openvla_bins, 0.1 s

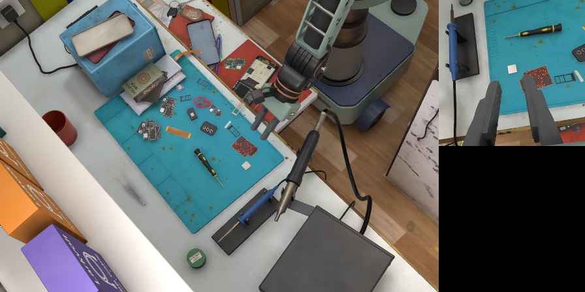R 90 -24 1281, -44 73 53, -62 -67 42, 24. Camera 2048, -12 -39 -91

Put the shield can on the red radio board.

128 134 135 132 131 125 77
